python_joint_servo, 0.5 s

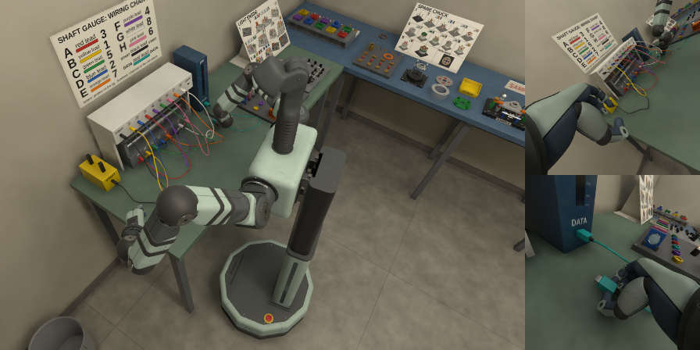R joints 97 44 37 97 61 44 74, 491 -434 863, 52 -4 -85, -7 -100 0, 8, tips 14 23 91, 15 52 92, 5 37 63, -8 34 56. L joints 156 33 -44 117 -61 -31 -64, 393 301 1101, 5 -41 -91, -68 66 -33, 13, tips 14 -21 90, 14 -58 91, 5 -36 63, -8 -34 56. Torso joints 808. Base. Camera -81 738 2106, 15 -60 -79, -93 -35 8
right.servo_j([1.685, 0.772, 0.639, 1.692, 1.061, 0.775, 1.283])
right.gripper.move(0.008)
right.move_thumb(0.014, 0.023, 0.091)
right.move_index(0.015, 0.052, 0.092)
right.move_middle(0.005, 0.037, 0.063)
right.move_ring(-0.008, 0.034, 0.056)
left.servo_j([2.715, 0.576, -0.774, 2.045, -1.073, -0.533, -1.118])
left.gripper.move(0.013)
left.move_thumb(0.014, -0.021, 0.090)
left.move_index(0.014, -0.058, 0.091)
left.move_middle(0.005, -0.036, 0.063)
left.move_ring(-0.008, -0.034, 0.056)
torso.move(0.808)
base.move(0.000, 0.000, 0.000)

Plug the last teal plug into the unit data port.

right.servo_j([1.779, 0.892, 0.617, 1.754, 1.039, 0.791, 1.174])
right.gripper.move(0.000)
right.move_thumb(0.015, 0.030, 0.088)
right.move_index(0.016, 0.045, 0.089)
right.move_middle(0.005, 0.037, 0.058)
right.move_ring(-0.008, 0.034, 0.051)
left.servo_j([2.713, 0.577, -0.772, 2.044, -1.072, -0.532, -1.119])
left.move_thumb(0.015, -0.021, 0.090)
left.move_middle(0.005, -0.036, 0.062)
left.move_ring(-0.008, -0.034, 0.055)
